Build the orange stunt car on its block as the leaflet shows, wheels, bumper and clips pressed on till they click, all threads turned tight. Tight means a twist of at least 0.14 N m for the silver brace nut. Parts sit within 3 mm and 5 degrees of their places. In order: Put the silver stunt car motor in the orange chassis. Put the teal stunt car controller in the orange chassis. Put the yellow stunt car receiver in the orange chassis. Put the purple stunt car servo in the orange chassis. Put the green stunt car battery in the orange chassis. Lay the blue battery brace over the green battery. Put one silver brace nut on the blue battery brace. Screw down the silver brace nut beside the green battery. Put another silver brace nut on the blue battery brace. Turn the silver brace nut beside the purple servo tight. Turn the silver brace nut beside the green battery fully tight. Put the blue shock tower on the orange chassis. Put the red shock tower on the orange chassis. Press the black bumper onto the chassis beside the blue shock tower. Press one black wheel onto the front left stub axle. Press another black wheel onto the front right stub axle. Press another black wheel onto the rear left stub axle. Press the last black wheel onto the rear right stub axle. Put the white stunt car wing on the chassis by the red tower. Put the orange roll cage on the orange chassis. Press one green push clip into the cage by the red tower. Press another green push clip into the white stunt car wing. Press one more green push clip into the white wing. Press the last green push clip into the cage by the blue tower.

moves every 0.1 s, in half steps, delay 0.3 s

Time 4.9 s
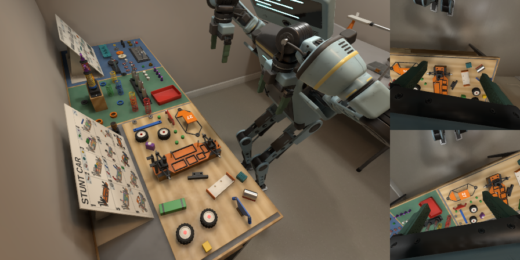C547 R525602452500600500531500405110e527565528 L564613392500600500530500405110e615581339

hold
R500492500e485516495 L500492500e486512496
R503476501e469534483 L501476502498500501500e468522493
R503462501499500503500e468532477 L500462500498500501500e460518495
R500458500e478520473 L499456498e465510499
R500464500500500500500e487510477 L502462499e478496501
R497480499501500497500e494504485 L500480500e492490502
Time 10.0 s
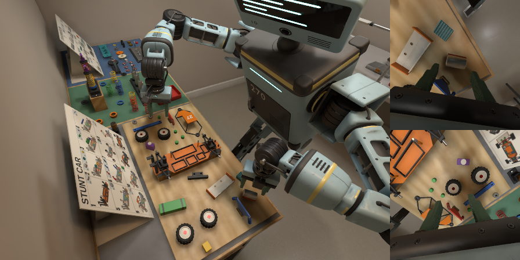C547 R465649411500600500400500503054e476586487 L554672340501600500594500465065e612608289

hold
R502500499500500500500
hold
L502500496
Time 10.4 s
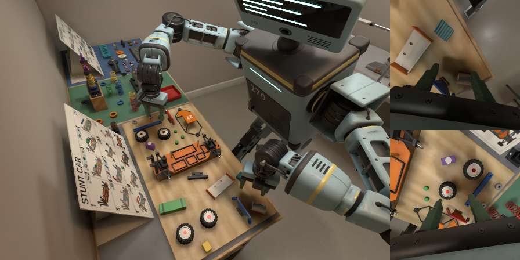C547 R460656413500600500405500530054e475590488 L554674340500600501594500466065e613608289

L511500475
L521500456499498498500
L526500446
L526500448
L516500468
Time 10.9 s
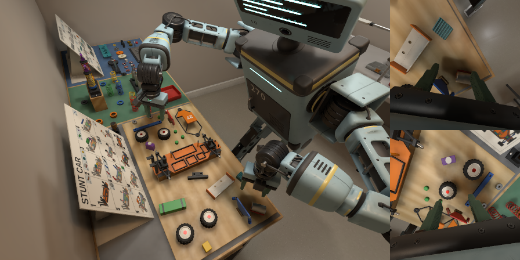C547 R460656413501600500405500530054e475590488 L555674339500600501594500466065e616608289

hold
hold
hold
L500518500
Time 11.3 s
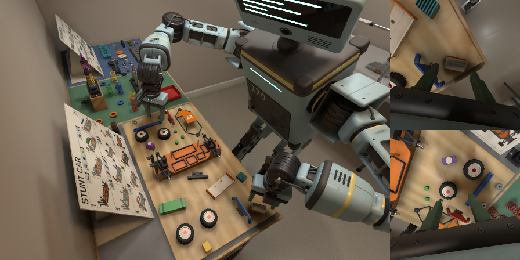C547 R460656413500600500405500530054e475590488 L560674327501600500594500467065e627608290

L502536499
L502546499
L499546498
L499534498
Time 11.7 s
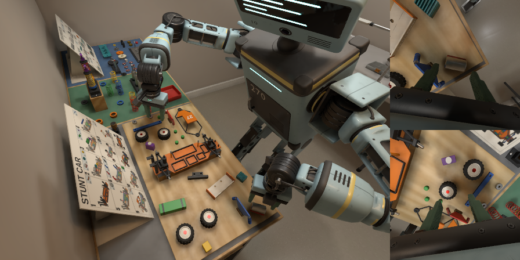C547 R460656413501600500405500530054e475590488 L560674327501600500594499467065e627608290

L500518500498500501460
L500506500499500503460
L501502502500500500460
L500500500500500500460
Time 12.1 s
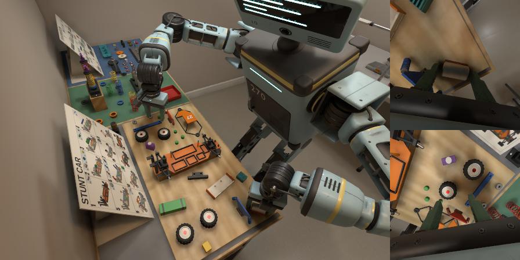C547 R460656413501600500405500530054e475590488 L560684327501600500594499467065e626611290

L500498500500500500490e497490499
L500482500500500500490e500486500
L495462503500498500490
R500500500 L474440515500490500500
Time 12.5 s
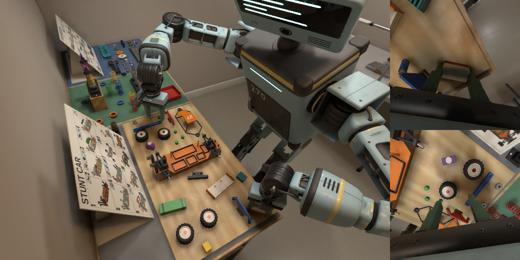C547 R460656413500600500405500530054e475590488 L560685327500600500594500467049e626612290

L445424529500482500500
L418438542500474500500
L400464550500468500500e373486508
L391484555500466500500
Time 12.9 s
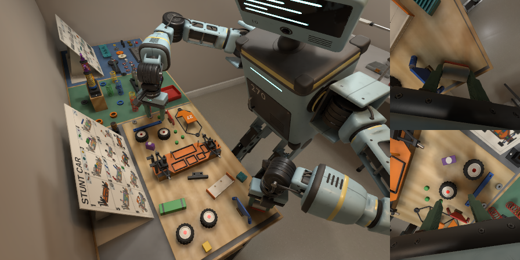C547 R460656413500600500405500530054e475589488 L558677328500600500595500470049e624609290

L388492557500466500500
L388496557500464500500
L388498557501464502500
L388498557499464503500e395500558
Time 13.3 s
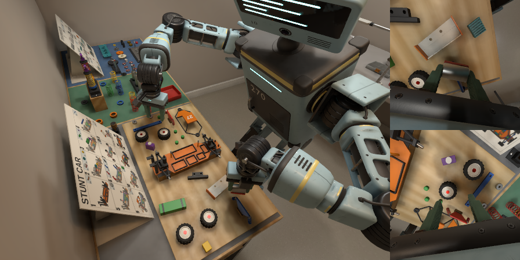C547 R460656413501600501405500530054e475590488 L537668339500600500600499492049e598606291

L388498557499464503500e400496567
L388498557499464503500e407500574
L391500555501466502500e413504582
L414502543501474502500e434504570
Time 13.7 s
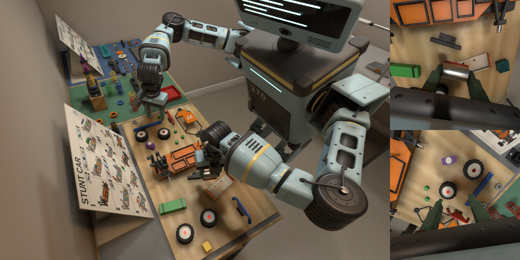C547 R460656413500600500405500530054e475590488 L512668353501600500598499520049e572607303

L441506527499482503500
L472506511499490503500
hold
hold
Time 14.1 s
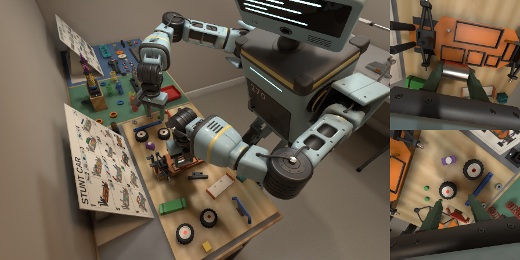C547 R460656413500600500405500530054e475589488 L490668365501600500590499543049e553607319

hold
L504516502502500499500
L506528506
L505524504
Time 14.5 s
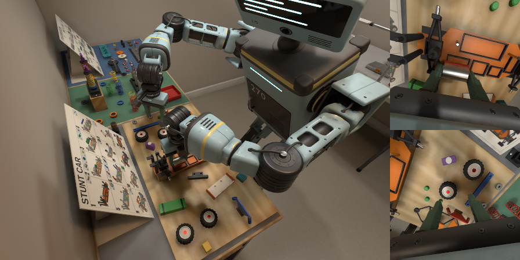C547 R460656413500600500405500530054e475589488 L487668366500600500588500547049e551607322

L501514502
L500512500
L500512500
L500512500
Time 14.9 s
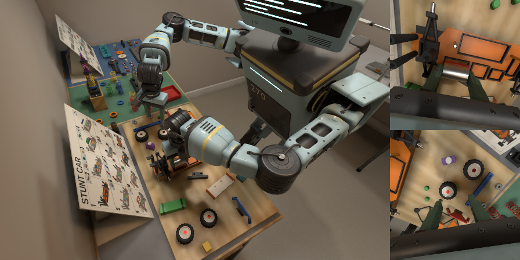C547 R460656413501600500405500530054e475589488 L487673367500600501588499547049e551610322

L500510500
hold
hold
L500502500500500500510
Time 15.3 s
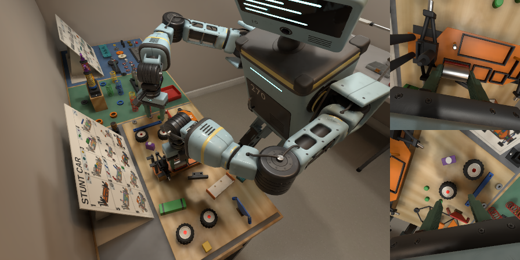C547 R460656413501600500405500530054e475589488 L487675367500600501588499547049e551612323

hold
L500502500
hold
L500484500
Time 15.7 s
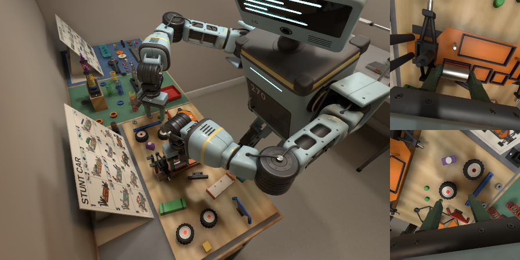C547 R460656413501600500405500530054e475589488 L487676367500600500588500547058e551612323

L500454500
L519444496500510500500
L553460493499530498500e529472463
L584484489499550498491e545482446
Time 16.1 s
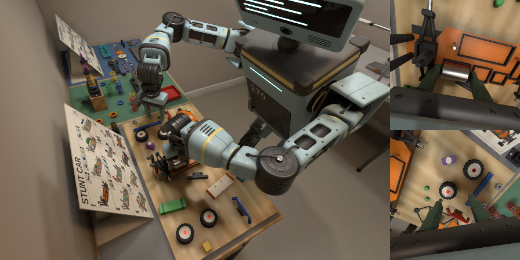C547 R460656413501600500405500530054e475590488 L487675367500600501588499547059e551611323

L603498487502560499500e559494438
L612510486502564499500e566504439
L615520487499566498500e568508445
L613528488499566498500e565510453
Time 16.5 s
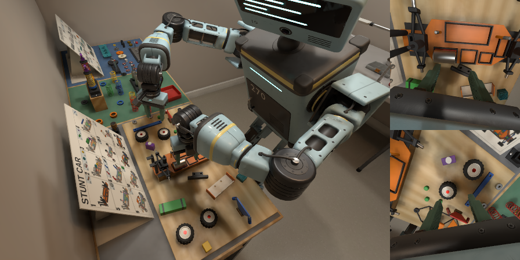C547 R460656413501600500405500530054e475590488 L497666366500600500596500527056e557606315

L610526487501566497500
L612526486501566497500
L609526486501564497500
L595522489502556499500
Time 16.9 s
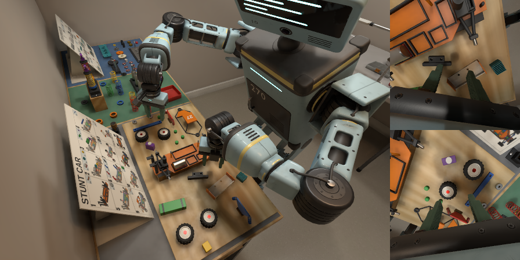C547 R460656413501600500405500530054e475589488 L519669363500600500599500485050e571607303

L569514492500542500500
L541510495499526498500
L516504500
L503502501
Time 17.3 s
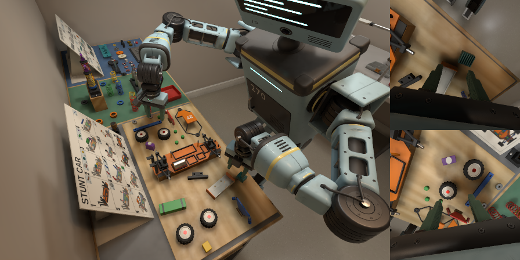C547 R460656413501600500405500530054e475590488 L543674360500600500580500440050e587610295

hold
hold
L500514500501500502500e498500504
L499530503
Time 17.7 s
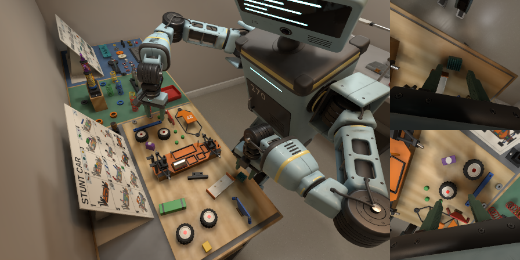C547 R460656413501600500405500530054e475590488 L550676359501600500569500428050e591611294

L499536503
L498538501
L499528498
L500516500498498501460
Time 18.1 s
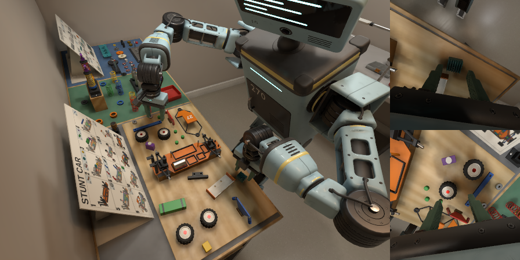C547 R460656413501600500405500530054e475590488 L550679359500600501569500428050e591611294

L501506502500498500460
L500502500501500502460
L499500498501500502466
R498502497 L500496500500500500500
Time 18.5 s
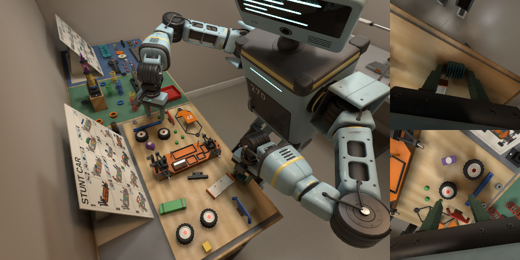C547 R460656413500600500405500530054e475590488 L550685360500600500569500428049e590615294

R495514482 L500482500
R488530463 L492466502500508500500
R478550441 L459456509500542500500
R472560426 L423450519500580500500e432460525
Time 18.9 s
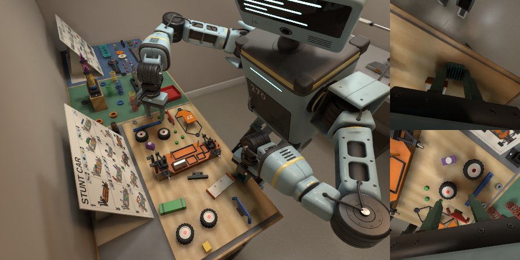C547 R460656413500600500405500530054e475590488 L550685360500600501569501428033e591615294

R475554436 L406456524499598498500e419460535
R481538455 L401466524498600501500e423470539
R491518475499500503500 L404476525498598501500e431480540
R497506490 L408482525500598500500e435488544
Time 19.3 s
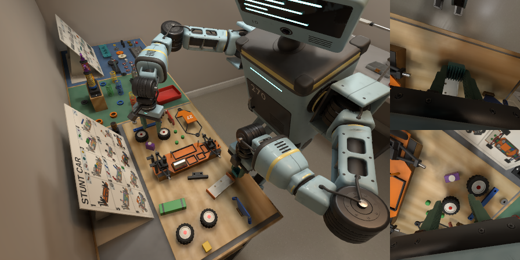C547 R456666401501600501405501530054e475596474 L542676362500600501544501410033e583609297

R499500498 L407484523500596500500e441490545
L407488523501596502500e443492549
L413490522501592502500
L429496517499574503500
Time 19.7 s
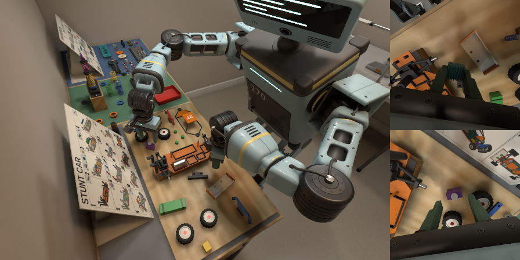C547 R454671395500600501405500530054e476600467 L520670367501600500470500405033e567604306

L450500513498552501500
L475502505498526501500
L494500501501508502500
L502500499
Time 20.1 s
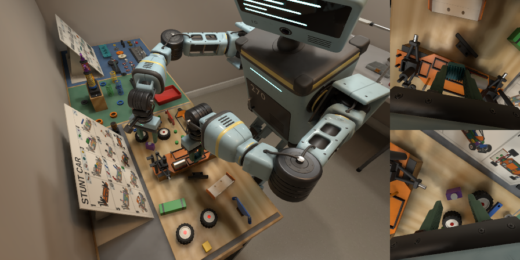C547 R454671395500600501405500530054e476599467 L503668372500600501421501438033e556604316

L502500499500500500500
L501504502
L504512507
L505518509
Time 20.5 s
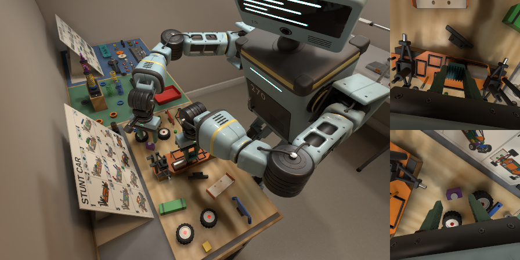C547 R454671395500600500405500530054e476599467 L499668373500600501412500453033e554604318

L503520505
L501518502
L500516500
L500514500
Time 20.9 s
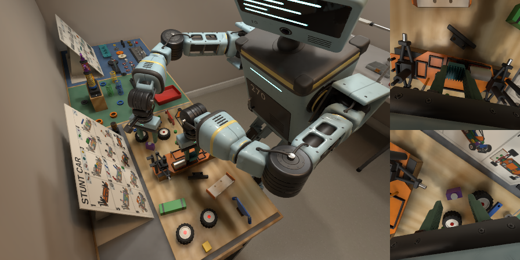C547 R454671395500600500405500530054e476599467 L499670374500600500412500453033e554605319

L500512500
L502510499
hold
hold
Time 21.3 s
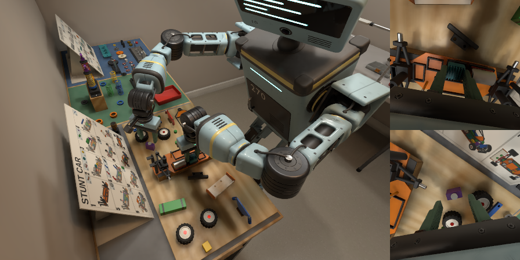C547 R454671395500600500405500530054e476599467 L500674375500600501412500453033e553607319

L500500500501500497510
L500500500501500497506
L500500500500500500500
L500484500e501484497
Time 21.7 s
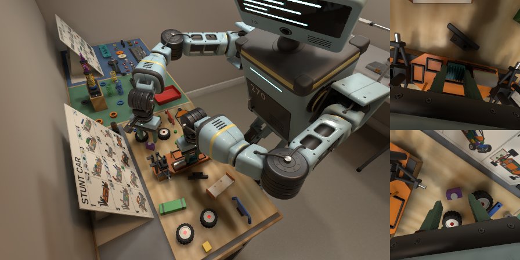C547 R454671395500600500405500530054e476599467 L500676375500600500412500453033e553608319

L500460500e501472497
R500498500 L503446485e511468487
L507442459
L514466428500498500500
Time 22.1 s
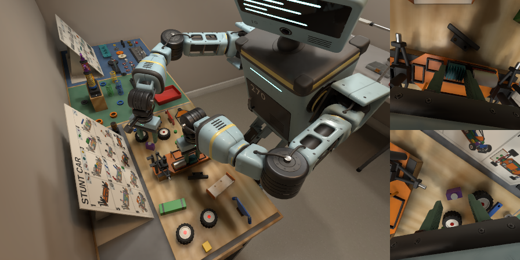C547 R454671395500600500405500530054e476600467 L500674374500600501412501453039e553607319

L519496400
L520516382500498500500e565506444
L519518381500496500500e566504451
L519518381500496500500e565508456
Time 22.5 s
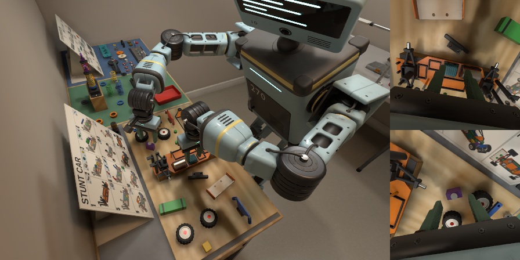C547 R454671395500600500405500530054e476599467 L501664366500600500412500452039e559601313

L519520381e560510461
L519520381500498500500e557510467
L519516381500496500500e554508474
L519516381498496501500e548506479
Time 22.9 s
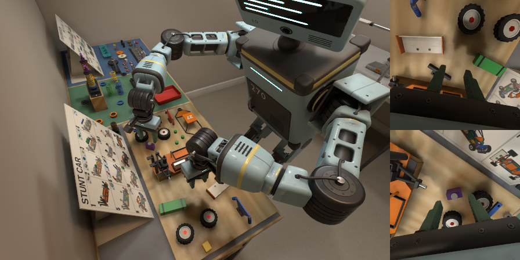C547 R454671395500600500405500530054e476599467 L505667339500600501413500450039e573603302

L521524384e541510483
L515524406500498500500e526510490
L510522432
L504514463498498501500
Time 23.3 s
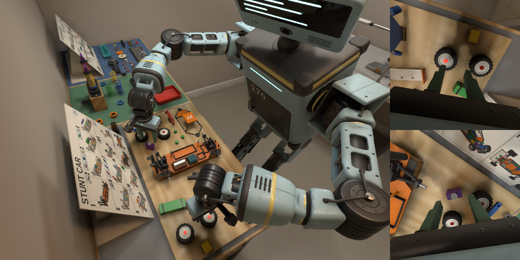C547 R454671395500600500405500530054e476599467 L510672312500600500414500449039e585605296

L502506487
hold
hold
L498514501
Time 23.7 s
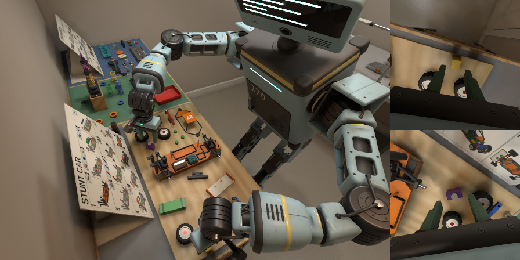C547 R454671395500600500405500530054e476599467 L513676297500600500415500448039e589607294

L497530502501500497500
L497538502
L498536501
L500526500
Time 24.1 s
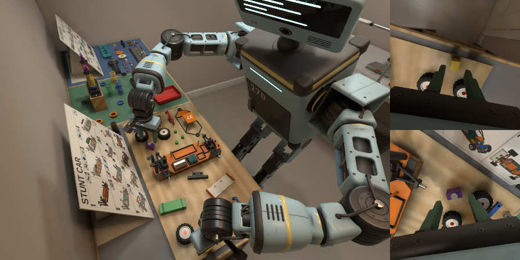C547 R454671395500600500405500530054e476599467 L513677296500600500415500447039e589608294

L500516500499500503461
hold
L502502499500500500500
hold
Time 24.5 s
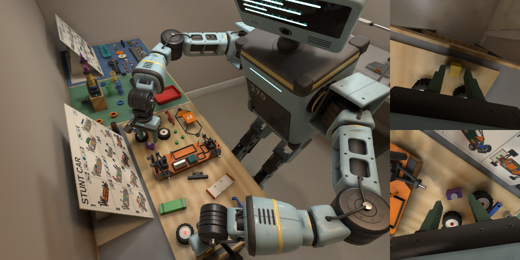C547 R454671395500600500405500530054e476599467 L512685297501600500415501447039e587611295

L500496500
L500482500
L500466507500496500500
L499454542500478500500
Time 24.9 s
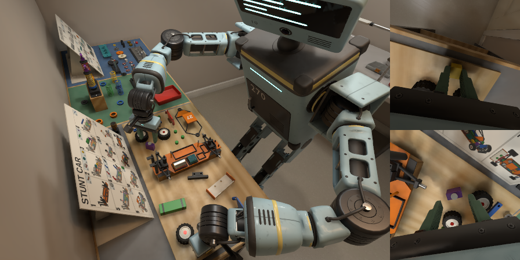C547 R454671395500600500405500530054e476599467 L513686297501600500415501447021e588612295

L497452583500458500500e492474502
L494462607500446500500e479476507
L495476616501440497500e472486511
L496486618501436497500e459494517
